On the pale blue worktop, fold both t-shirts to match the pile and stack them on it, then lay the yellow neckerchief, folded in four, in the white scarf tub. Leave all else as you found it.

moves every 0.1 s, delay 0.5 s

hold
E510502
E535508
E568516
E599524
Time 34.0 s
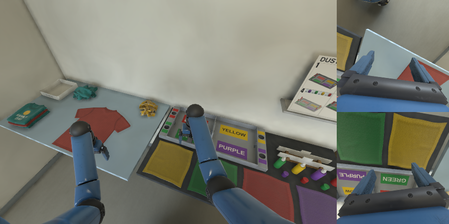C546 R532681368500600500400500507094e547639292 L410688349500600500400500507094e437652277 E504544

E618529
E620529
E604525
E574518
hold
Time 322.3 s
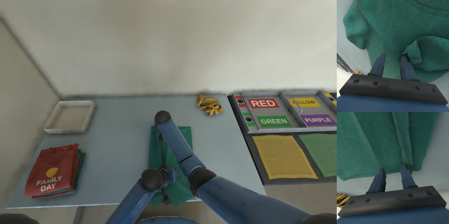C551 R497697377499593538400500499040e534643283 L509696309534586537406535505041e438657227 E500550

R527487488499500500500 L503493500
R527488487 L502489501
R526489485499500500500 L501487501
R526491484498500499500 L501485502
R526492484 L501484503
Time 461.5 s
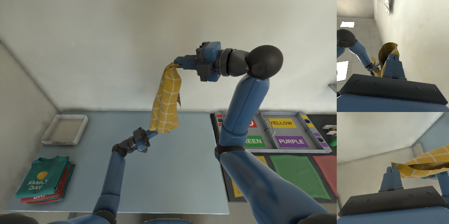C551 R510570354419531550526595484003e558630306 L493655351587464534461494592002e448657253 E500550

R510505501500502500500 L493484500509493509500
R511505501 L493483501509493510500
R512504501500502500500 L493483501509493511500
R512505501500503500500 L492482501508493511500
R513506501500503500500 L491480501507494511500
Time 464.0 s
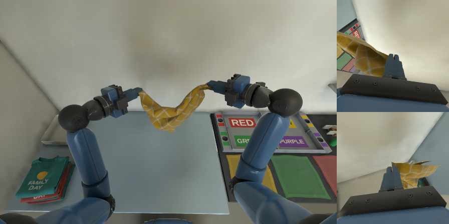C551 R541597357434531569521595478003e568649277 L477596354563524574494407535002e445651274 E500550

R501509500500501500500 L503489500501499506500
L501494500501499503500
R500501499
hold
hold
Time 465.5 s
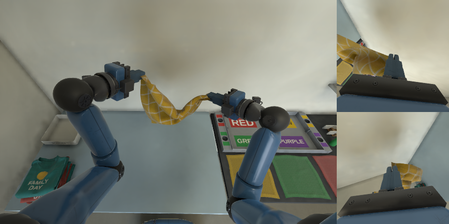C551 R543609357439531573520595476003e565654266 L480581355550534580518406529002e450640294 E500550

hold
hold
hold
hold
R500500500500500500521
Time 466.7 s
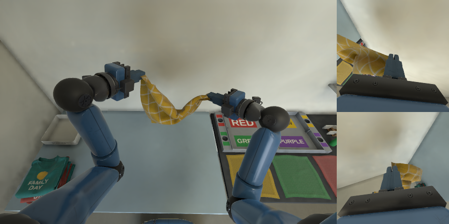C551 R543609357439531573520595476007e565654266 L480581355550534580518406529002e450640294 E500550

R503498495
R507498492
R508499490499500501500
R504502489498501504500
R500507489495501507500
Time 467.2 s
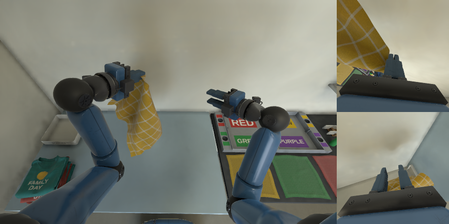C551 R543609357439531573520595476042e565654266 L480581355550534580518406529002e450640294 E500550

R498511487492501510500
R498513485491501512500
R498514485491502513500
R498514486491502513500
R497515487491501512500
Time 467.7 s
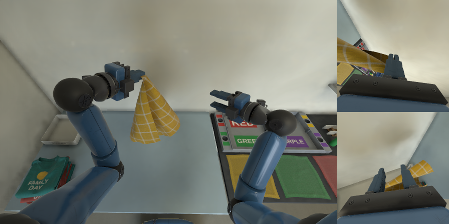C551 R545609352438530573515595474042e565655262 L480581355550534580518406529002e450640294 E500550

R497515488491501512500
R497515490490502513500
R496515491490502513500
R495515493490501512500
R495516494490500512500
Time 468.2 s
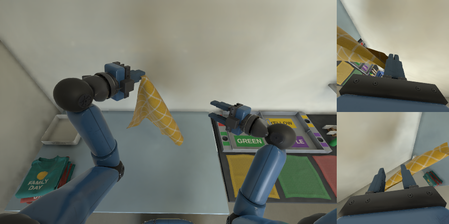C551 R544616345434528570495591459042e562657252 L480581355550534580518406529002e450640294 E500550

R494517494490500512500
R493516494490500511500
R492516494490500511500
R490517494489500512500
R489516495489500512500
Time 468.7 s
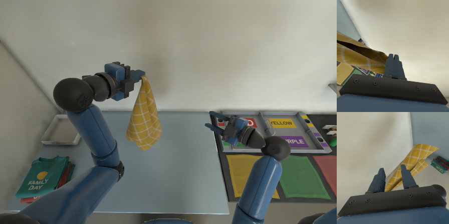C551 R542624340430524567473578444042e558658242 L480581355550534580518406529002e450640294 E500550

R489516495490500511500
R488517495490500511500
R486517496489500512500
R486517497489501512500
R485517497490501512500
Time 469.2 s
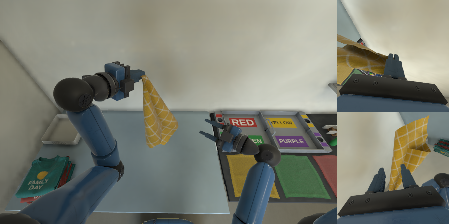C551 R537635336424520562455554429042e554658232 L480581355550534580518406529002e450640294 E500550

R484518497490500512500
R485517498490500511500
R486515499491500510500
R488513499492500508500
R491510499494500506500
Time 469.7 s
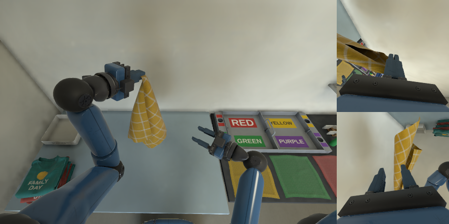C551 R530644334421514560445528421042e552657225 L480581355550534580518406529002e450640294 E500550

R494506499497500504500
hold
hold
hold
hold
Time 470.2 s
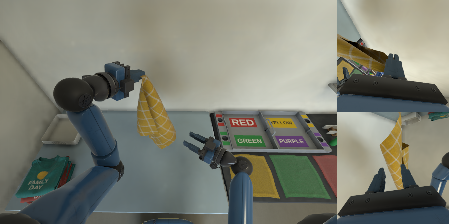C551 R523652333419510558442505418042e553656222 L480581355550534580518406529002e450640294 E500550

hold
hold
hold
hold
hold
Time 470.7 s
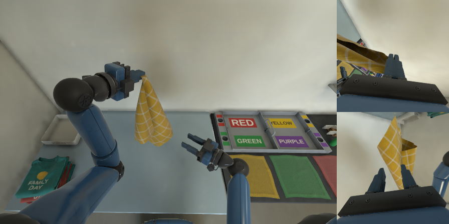C551 R521654333419508558442500418042e553656221 L480581355550534580518406529002e450640294 E500550

hold
hold
hold
hold
hold
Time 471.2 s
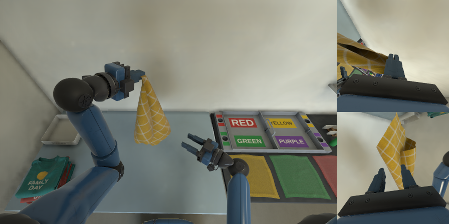C551 R521654333419508558442501418042e553656221 L480581355550534580518406529002e450640294 E500550

hold
hold
hold
hold
hold
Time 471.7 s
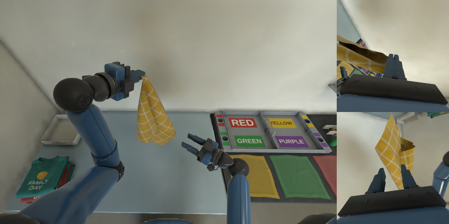C551 R521654333419508558442501418042e553656221 L480581355550534580518406529002e450640294 E500550

hold
hold
hold
hold
hold
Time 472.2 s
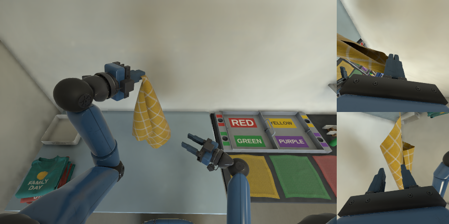C551 R521654333419508558442501418042e553656221 L480581355550534580518406529002e450640294 E500550

hold
hold
hold
hold
hold
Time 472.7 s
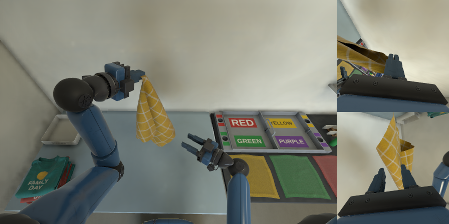C551 R521654333419508558442501418042e553656221 L480581355550534580518406529002e450640294 E500550

hold
hold
hold
hold
hold
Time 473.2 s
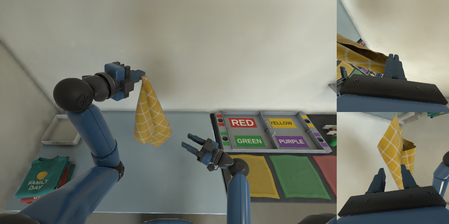C551 R521654333419508558442501418042e553656221 L480581355550534580518406529002e450640294 E500550

hold
hold
hold
hold
hold
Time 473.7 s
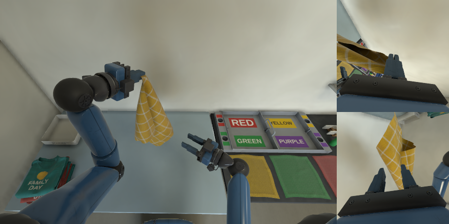C551 R521654333419508558442501418042e553656221 L480581355550534580518406529002e450640294 E500550

hold
hold
hold
hold
hold
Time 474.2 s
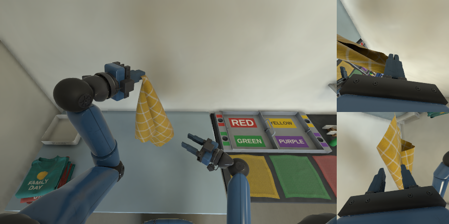C551 R521654333419508558442501418042e553656221 L480581355550534580518406529002e450640294 E500550

hold
hold
hold
hold
hold
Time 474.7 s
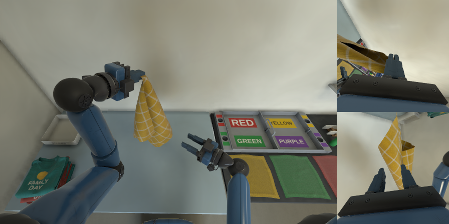C551 R521654333419508558442501418042e553656221 L480581355550534580518406529002e450640294 E500550

hold
hold
hold
hold
hold
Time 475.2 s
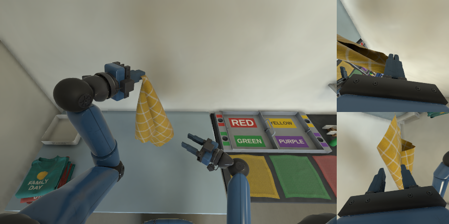C551 R521654333419508558442501418042e553656221 L480581355550534580518406529002e450640294 E500550

hold
hold
hold
hold
hold
R496504499499498503500
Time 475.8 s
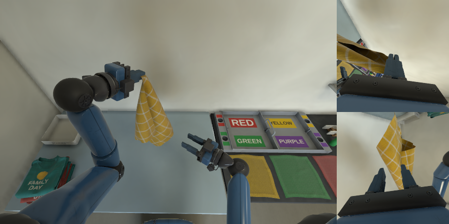C551 R521654333419508558442501418042e553656221 L480581355550534580518406529002e450640294 E500550

R491508499499497507500
R487511499499496510500
R484513498499494512500
R484514498499494513500
R484514498498494514500
R484512498498494514500
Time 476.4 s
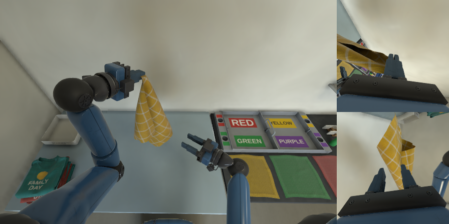C551 R521655333418507557443499418042e553656222 L480581355550534580518406529002e450640294 E500550

R485511498499494513500
R486509498499494513500
R487507499498494513500
R488506499497493511500
R488505499495491510500
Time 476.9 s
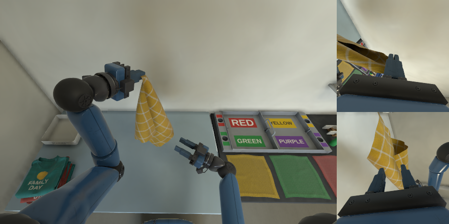C551 R511662332413486547455483412042e556657227 L480581355550534580518406529002e450640294 E500550

R488504499494491510500
R488504500493491510500
R489504501493491509500
R489504501493491509500
R489503501494491509500
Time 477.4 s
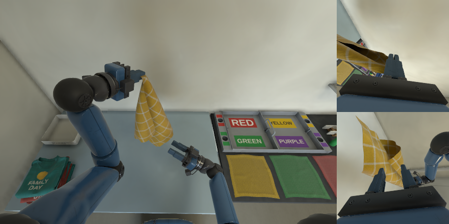C551 R504667332413467537472471409042e557658236 L480581355550534580518406529002e450640294 E500550

R490502502494491509500
R490502503493491509500
R491502504493491509500
R491501504493491509500
R492501504494491509500
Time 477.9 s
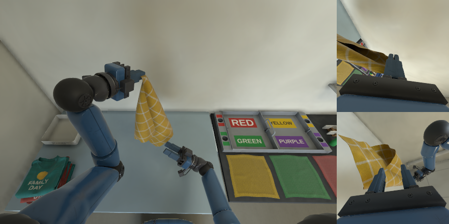C551 R498669332415455527495455411042e556658247 L480581355550534580518406529002e450640294 E500550

R493500503495492509500
R494499503495493507500
R496499503496494505500
R498499502497496504500
hold
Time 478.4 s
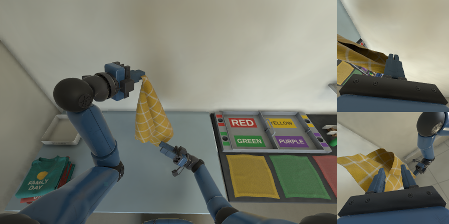C551 R492670334420443520519446418042e552655261 L480581355550534580518406529002e450640294 E500550

hold
hold
R498497500
R495495502
R493493503
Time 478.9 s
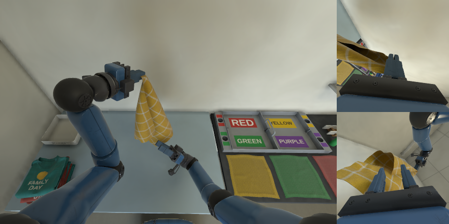C551 R490670335425436516533443425042e549652270 L480581355550534580518406529002e451640294 E500550

R492490503
R492489503
R492489503
R493489503
R493488504
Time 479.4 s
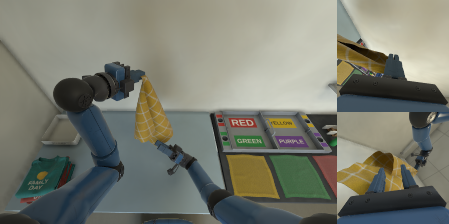C551 R489669336425436516533443425042e548652270 L480581355550534580518406529002e450640294 E500550

R494487503
R496487502
R498487501
R500486501
R500487500
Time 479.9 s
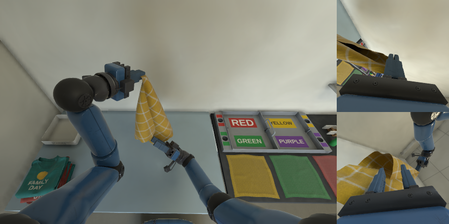C551 R484662338425436516533443425042e548653267 L480581355550534580518406529002e450640294 E500550

R500489499
R500492500
R500494500
hold
hold
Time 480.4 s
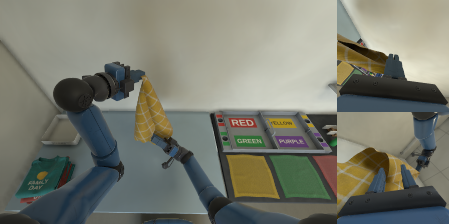C551 R483655339425436516533443425042e549655263 L480581355550534580518406529002e450640294 E500550

hold
hold
hold
hold
hold
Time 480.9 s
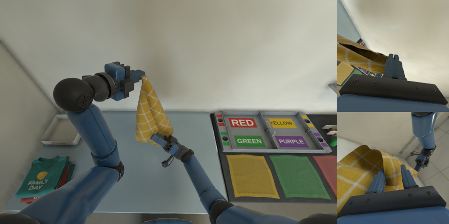C551 R483652339425436516533443425042e549655261 L480581355550534580518406529002e450640294 E500550

hold
hold
hold
hold
hold
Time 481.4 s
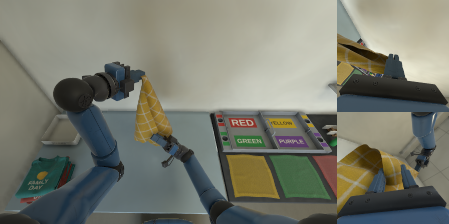C551 R483652339425436516533443425042e549655261 L480581355550534580518406529002e450640294 E500550

hold
hold
R499502501500500500492
R498504503500500500483
R498505504
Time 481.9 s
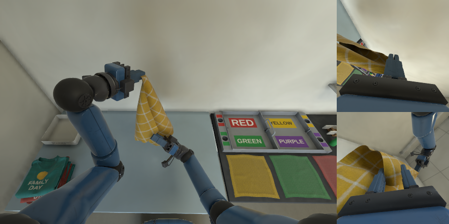C551 R483652339425436516533443425042e549655261 L480581355550534580518406529002e450640294 E500550

R498505504500500500475
R498504503
R498503503500500500491
R499502503
R499502503500500500494
R499503503500500500494
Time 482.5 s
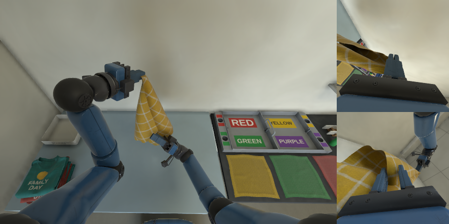C551 R482654341425436516533443425017e548654264 L480581355550534580518406529002e450640294 E500550

R498502503500500500495
R499501503500500500495
R500501501500500500495
R500501500
hold
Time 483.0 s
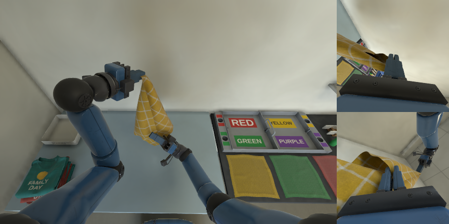C551 R481656342425436516533443425009e547653268 L480581355550534580518406529002e450640294 E500550

hold
hold
hold
hold
hold
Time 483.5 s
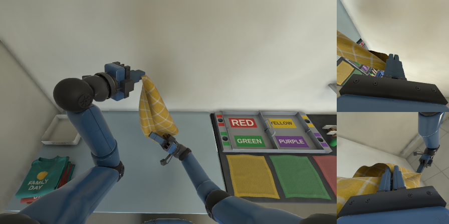C551 R481656343425436516533443425009e547652269 L480581355550534580518406529002e450640294 E500550

hold
hold
hold
hold
hold
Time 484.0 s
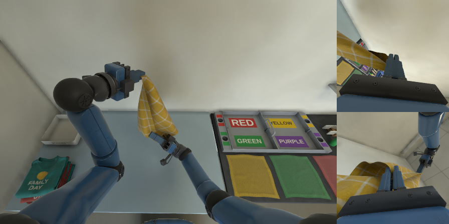C551 R481656343425436516533443425009e547652269 L480581355550534580518406529002e450640294 E500550

hold
hold
hold
hold
hold
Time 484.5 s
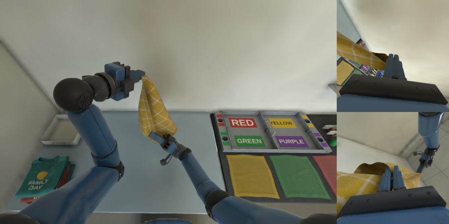C551 R481656343425436516533443425009e547652269 L480581355550534580518406529002e450640294 E500550

hold
hold
hold
hold
hold
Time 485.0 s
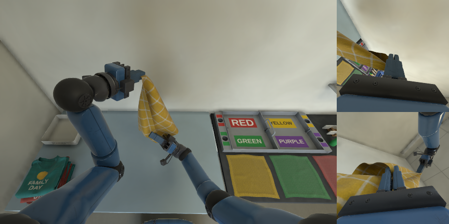C551 R481656343425436516533443425009e547652269 L480581355550534580518406529002e450640294 E500550

hold
hold
hold
hold
hold
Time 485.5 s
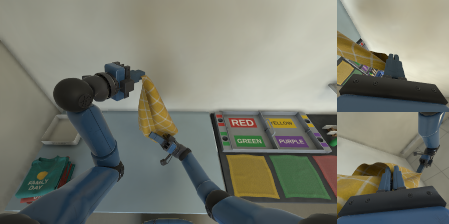C551 R481656343425436516533443425009e547652269 L480581355550534580518406529002e450640294 E500550

hold
hold
hold
hold
hold
